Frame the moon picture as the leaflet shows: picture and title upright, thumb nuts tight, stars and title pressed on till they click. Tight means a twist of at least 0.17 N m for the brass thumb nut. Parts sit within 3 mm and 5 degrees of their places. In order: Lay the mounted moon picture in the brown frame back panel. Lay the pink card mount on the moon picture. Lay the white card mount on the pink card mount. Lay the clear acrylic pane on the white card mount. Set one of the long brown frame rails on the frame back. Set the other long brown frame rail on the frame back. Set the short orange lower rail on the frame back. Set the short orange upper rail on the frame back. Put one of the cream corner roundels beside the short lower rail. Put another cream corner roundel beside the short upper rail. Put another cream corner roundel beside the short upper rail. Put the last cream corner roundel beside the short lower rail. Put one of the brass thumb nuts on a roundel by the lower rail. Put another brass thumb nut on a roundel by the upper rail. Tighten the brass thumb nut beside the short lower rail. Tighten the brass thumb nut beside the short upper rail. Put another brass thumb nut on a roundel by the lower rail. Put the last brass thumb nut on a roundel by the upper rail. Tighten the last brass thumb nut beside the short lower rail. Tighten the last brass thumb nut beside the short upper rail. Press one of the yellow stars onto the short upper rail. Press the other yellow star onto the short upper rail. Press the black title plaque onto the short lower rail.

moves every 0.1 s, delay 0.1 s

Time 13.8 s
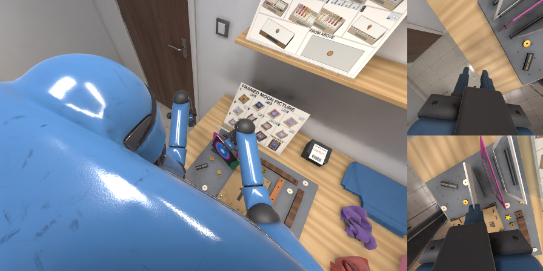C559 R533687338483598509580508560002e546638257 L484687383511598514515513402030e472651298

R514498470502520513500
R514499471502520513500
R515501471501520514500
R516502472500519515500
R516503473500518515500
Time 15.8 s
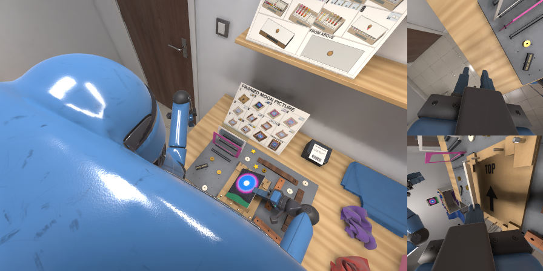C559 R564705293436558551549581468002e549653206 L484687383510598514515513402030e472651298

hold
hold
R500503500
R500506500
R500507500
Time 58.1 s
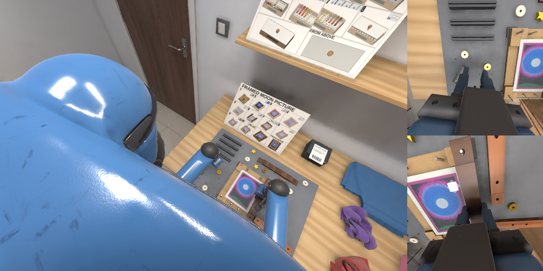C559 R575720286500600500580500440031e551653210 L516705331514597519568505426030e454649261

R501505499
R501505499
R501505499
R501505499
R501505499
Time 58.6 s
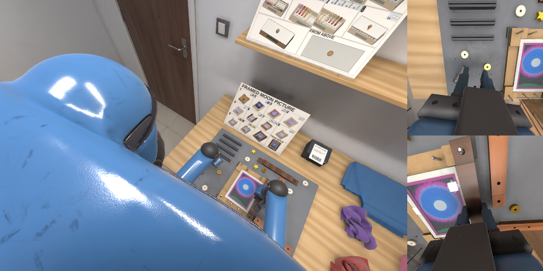C559 R575723286500600500580500440031e551653210 L516705331514597519568505426030e454649261

R501504499
hold
hold
R500500500500500500500
hold
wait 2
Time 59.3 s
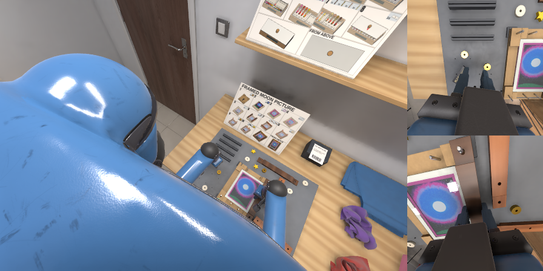C559 R575724286500600500580500440031e551653210 L516705331514597519568505426030e453649261

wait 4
R500500500500500500515
R500500500500500500510
hold
hold
R500497500 L500498500
R501490500 L500490500
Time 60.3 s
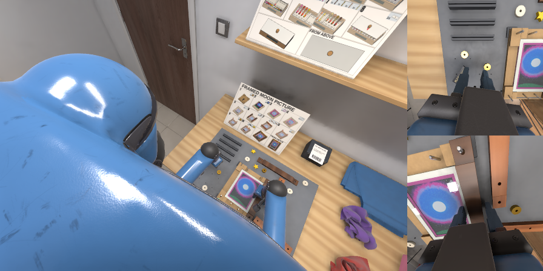C559 R575724286500600500580500440041e551653210 L516705331514597519568505426030e454649261

R502480500501501500500 L500480500
R503466503504503499500 L500470500
R505454507507506498500 L500465500
R506448509509508498500 L500471500
R507446510510508498500 L500480500
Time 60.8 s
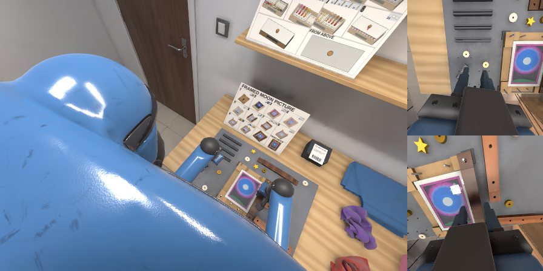C559 R576709287501600506577503437041e550653208 L516693331515597519568505426030e454650262

R508445510510508498500 L500490500
R508445510509508498500
R507444510509508498500
R508444511510509498500
R511445514510512499500
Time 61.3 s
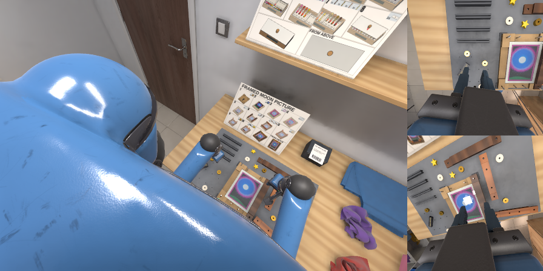C559 R580679292507597524567513427041e550653209 L516687331514597519568505426030e455650263

R515451518509517501500
R523467526508526505500
R529484534507534510500
R531494537506537512500
R532500537505538512500
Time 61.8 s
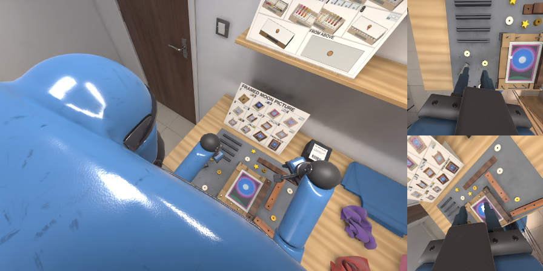C559 R590658305514593534531529409041e557651225 L516687332514597519568505426030e455650263

R531509535503538512500
R528520531499535512500
R521535523492528512500
R515546515487521511500
R511550511486516510500
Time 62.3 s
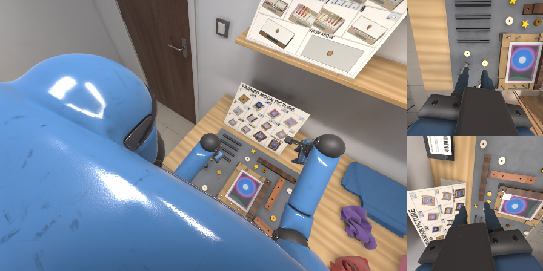C559 R606667322512596523462526411041e567643243 L516687331514597519568505426030e455650263

R508546508487513509500
R505534505490510506500
R503521503494506504500
R501510501497503502500
hold
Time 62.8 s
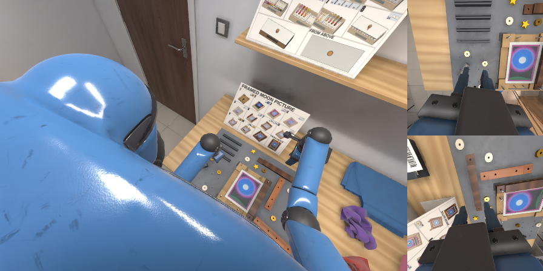C559 R610687326500600501441501420041e574635254 L516688331514597519568505426030e455650263

hold
hold
R500501500 L500501500
R500506500e500506499 L500505500e500506500
R500514500e500514499 L500513500e500514500
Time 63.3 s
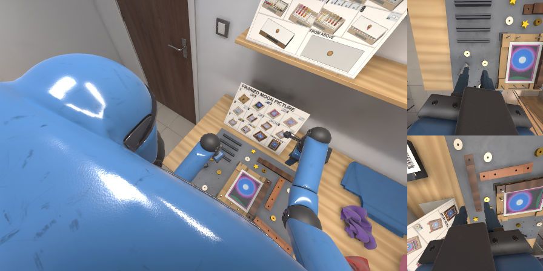C559 R610688326500600500440500420041e574635255 L516688331514597519568505426030e455650263

R499521500e500520499 L500521500e500520500
R500525500e500522499 L500525500e499521499
R500525500e500522499 L500525500e499521499
R500522500e500521499 L500522500e500521500
R500518500e500521500 L500518500e500521500
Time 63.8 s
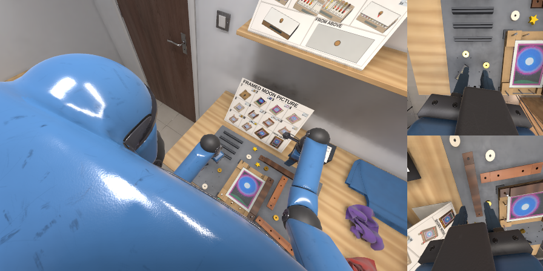C559 R610690326500600500440500420041e574635255 L516689331514597519568505426030e455650263

R500513500e500521500 L500513500e501521501
R500506500 L500506500
hold
hold
hold
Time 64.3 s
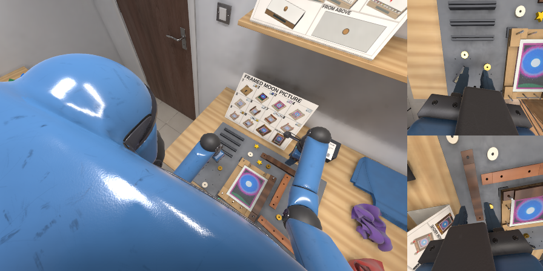C559 R610688326500600500440500420041e574635255 L516687331514597519568505426030e455650263

hold
hold
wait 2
R500508499500500500509
R500517499
R500528499
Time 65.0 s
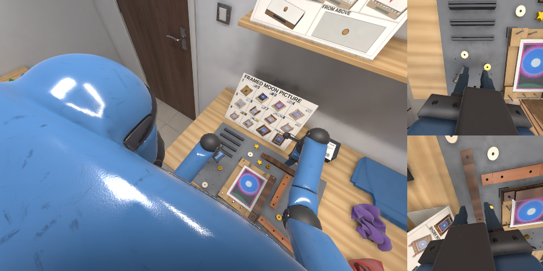C559 R610691326500600500440500420041e574635255 L516688332514597519568505426030e455650263

R501536499
R501537499
R501532499
R500524499
R500516500501500500500
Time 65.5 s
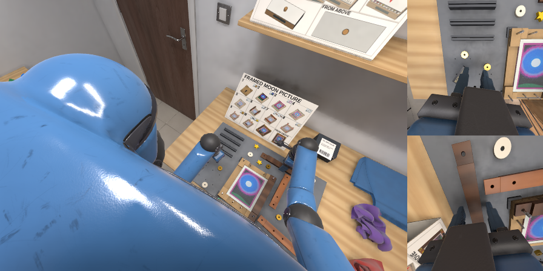C559 R610709325500600499440500420050e575634256 L516688331514597519568505426030e455650263

R500507500
R500502500
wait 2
R500499500500500500460
R500499500500500500460
R500500500500500500460
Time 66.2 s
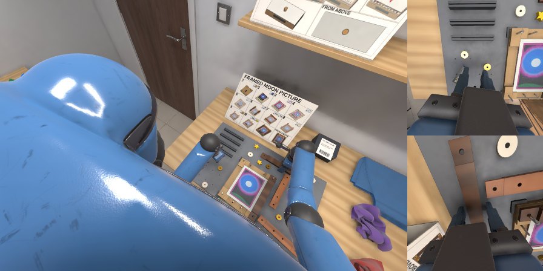C559 R610712326500600500440500420050e575633256 L516688332514597519568505426030e455650263

hold
R500500500500500500460
R499500499500500500468
R499498499 L499500500
R499490500500499500500 L494500504500496499500
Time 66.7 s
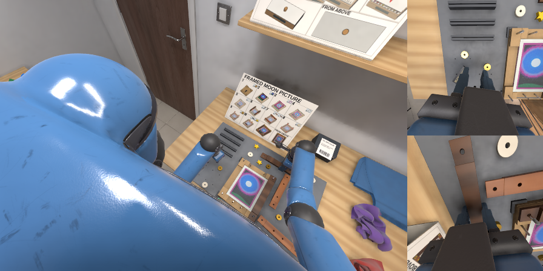C559 R610712326500600500440500420031e575634256 L516688331514597519568505426030e455650263

R496480500500497500500 L487500509499492498500
R484471497500490500500 L480499515498488498500
R471466493500481500500 L476499518498486498500
R462469491499475500500 L479500515498488498500
R457475491499472500500 L484500511499491498500
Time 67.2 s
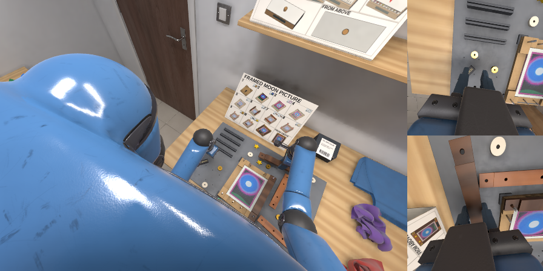C559 R603700324500600501453501412031e570639251 L508688337514597519579500439030e458650261

R455484491499471500500 L492500506
R455492490499470501500
R455497490500470501500
R455498491500470501500
R455499491500471500500
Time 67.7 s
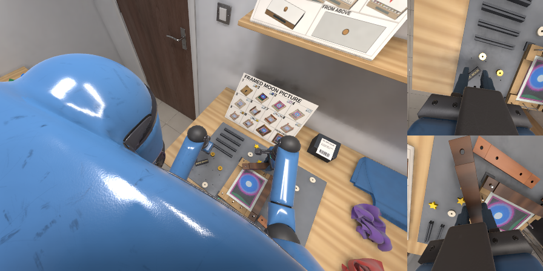C559 R579692319500600500506500400031e559645242 L504688340515597519583498445030e460650260

R455499491500471500500
R455500490499470500500
R455502490499470501500
R456505491500472501500
R459507492500474500500
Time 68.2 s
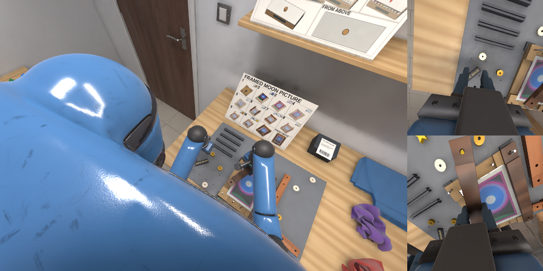C559 R555692314500600500559500419031e551648235 L504688341515597519583498445030e460650260

R472511494500482500500
R486513497500490501500
R495509498
hold
hold
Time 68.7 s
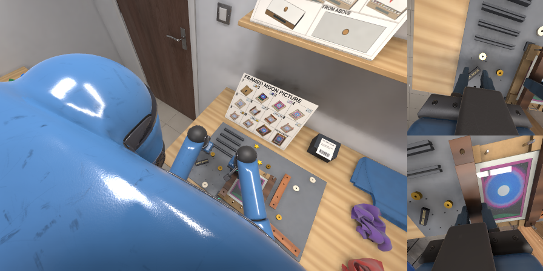C559 R542698311500600500580500440031e548649232 L504688341515597519583498445030e460650260

hold
hold
R499500500
R498500499
R498501498
R499503499
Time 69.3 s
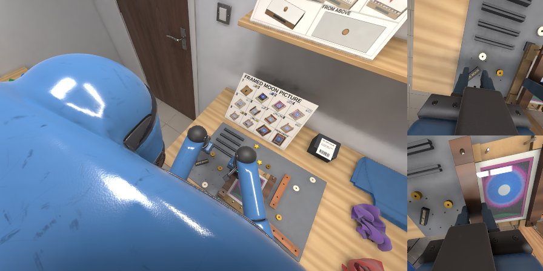C559 R541698311500600500580500440031e548649232 L504688340515597519583498445030e460650260

R500504500
R500504500
R500505500
R499505500
R499505500
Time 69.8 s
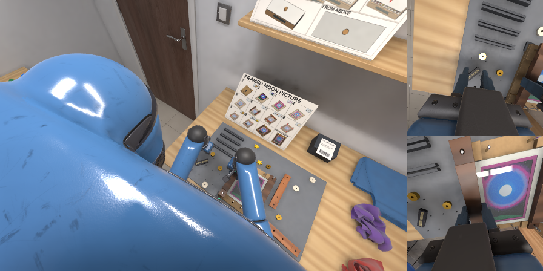C559 R541701311500600500580500440031e548649231 L504688340515597519583498445030e460650260

R499505500
R500505500
R500504500
R500504500
R500505500
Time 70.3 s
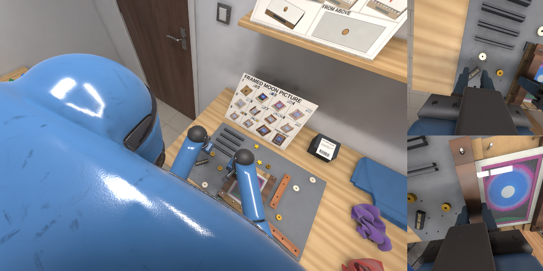C559 R541703311500600500580500440031e547649231 L504688341515597519583498445030e460650260

R500505500
R500505500
R500504500
R500504500
R500504500
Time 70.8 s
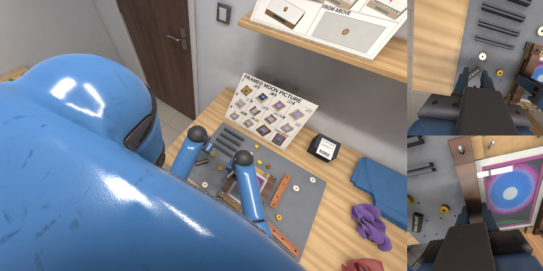C559 R541706311500600500580500440031e547649231 L504688341515597519583498445030e460650260

hold
hold
R500500500
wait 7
R500500500500500500515
R500500500500500500510
hold
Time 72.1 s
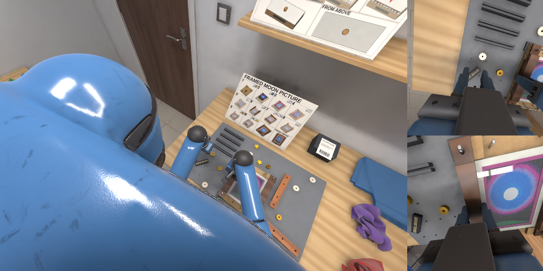C559 R541707311500600500580500440031e547649231 L504688341515597519583498445030e460650260

hold
hold
hold
R500497500
R500490499
R502480498501498499500
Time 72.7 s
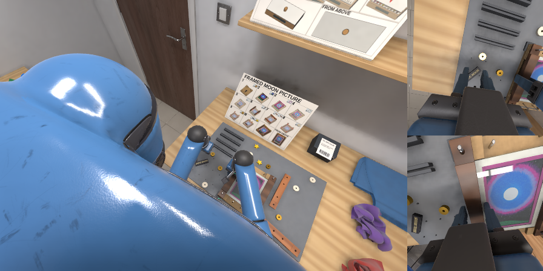C559 R541706311500600500580500440041e547649231 L504688340515597519583498445030e460650260

R507468492505494499500
R511458485509490499500
R514453481511487498500
R516453478511484498500 L500499499
R520458473509481496500
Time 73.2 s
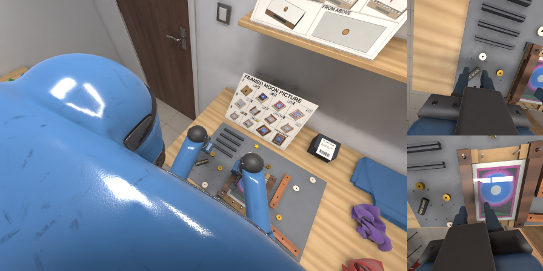C559 R545688305501599512588505452041e549652222 L504688340515597519583498445030e460650260

R524467467507478494500
R529480460503474493500
R532492455500472491500
R533498453499471490500
R533500452497471489500
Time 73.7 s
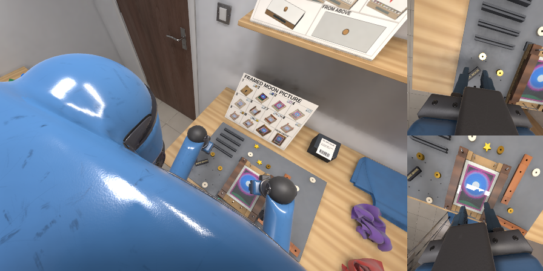C559 R559673286503597524600499495041e549653202 L504688340515597519583498445030e460650260

R532503452496471489500
R531508453495471490500
R529518455492473494500
R526528458489476497500
R522535464487479501500
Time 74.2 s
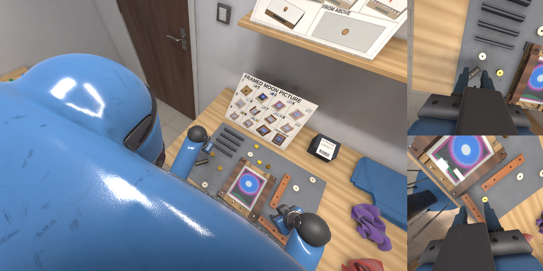C559 R576676261506598519587485547041e538649185 L504688341515597519583498445030e460650260

R517537470487483503500
R512529479490488502500
R508519486493492501500
R504509492
R501503497499499500500
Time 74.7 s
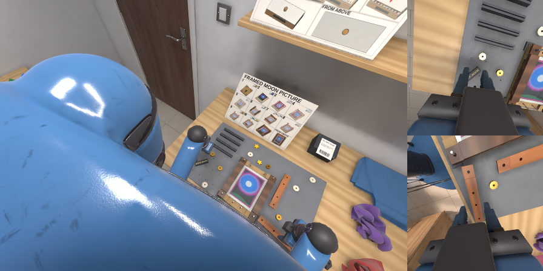C559 R584692246500600501570499572041e532649187 L504688340515597519583498445030e460650260

R500500500
hold
hold
R500501500500500500509
R500506500
R500513500
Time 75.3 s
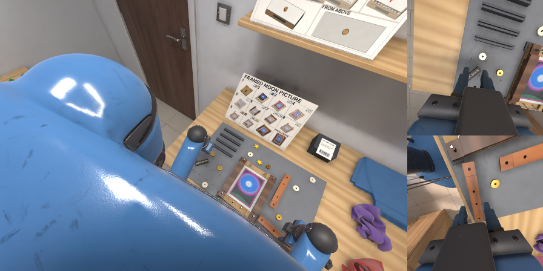C559 R584693246500600500569500572041e532649187 L504688340515597519583498445030e460650260

R500523500
R501529500
R501529500
R500525500
R500518500
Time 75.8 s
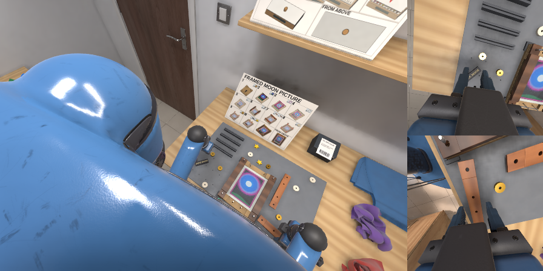C559 R585705246500600500569500572050e532649187 L504688340515597519583498445030e460650260

R500512500
R500506500
R500502500
hold
hold
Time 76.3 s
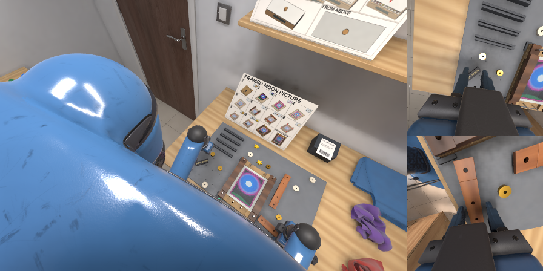C559 R585712246500600500569500572050e532649186 L504688340515597519583498445030e460650260

R500499500500500500460
R500499500500500500460
R500500500500500500460
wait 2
R500500500500500500464
hold
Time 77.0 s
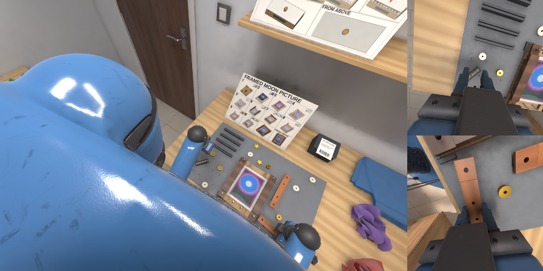C559 R585712246500600500569500572031e532649186 L504688340515597519583498445030e460650260

hold
R500498500
R500491500
R498483501
R492473505
R486465510500499500500
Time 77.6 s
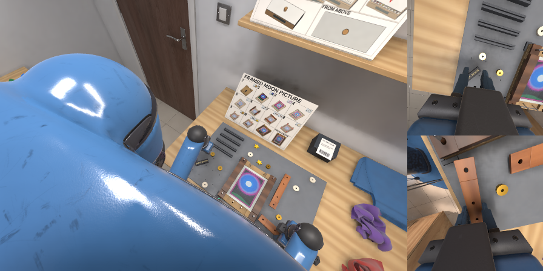C559 R584706247500600500569500572031e532649186 L504688340515597519583498445030e460650260

R481462514500498500500
R475463518500498500500
R468474523500497501500
R463486527500497501500
R460495529500497501500
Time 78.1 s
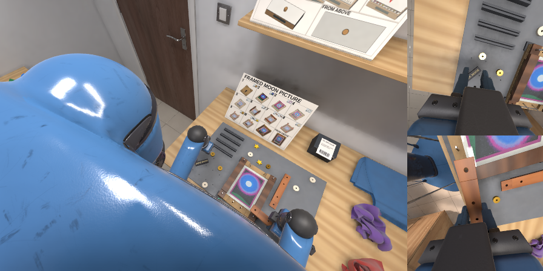C559 R570689256501600500566499575031e539650184 L504688341515597519583498445030e460650260

R459499530500497501500
R459504530500497501500
R460508529500496501500
R464515525
R471521521501498501500
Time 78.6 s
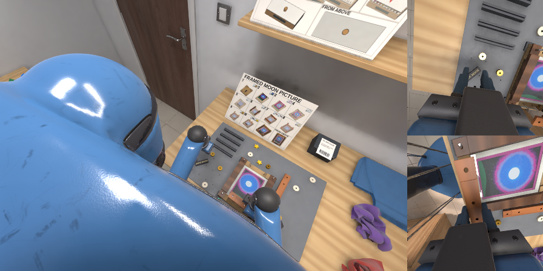C559 R549691272501600500561500579031e549652194 L504688340514597519583499445030e460650260

R482521513
R492516506
R498509502
R500503500
hold
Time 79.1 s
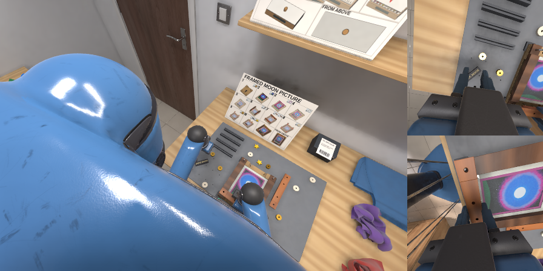C559 R542699277500600500560500580031e550653198 L504688340515597519583498445030e460650260

hold
hold
R499500500499499500500
R498500500
R498501499
R499503499
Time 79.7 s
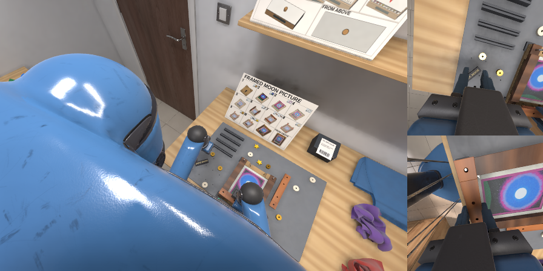C559 R542699277500600500560500580031e550653199 L504688340515597519583498445030e460650260

R500504500
R500504500
R500504500
R500505500
R500505500
